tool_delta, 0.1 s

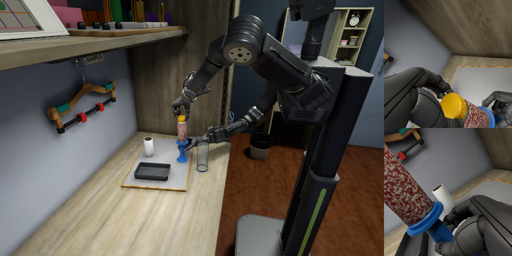R -43 557 881, -60 26 -76, -78 0 62, 18, tips 12 22 104, 19 52 106, 6 53 105, -9 36 47, -18 35 43. L -41 390 874, 1 100 -1, 73 -1 -68, 34, tips 12 -15 104, 20 -62 105, 5 -62 105, -8 -33 50, -18 -33 45. Base. Camera 634, 0 45 89, 100 -1 0

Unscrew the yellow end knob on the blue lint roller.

R497501500500499499485t496527489i498484494m499487494r500500500l500500500 L499498500501500443485t501489499i499506500m500506499r500500499l500499499 B500500500
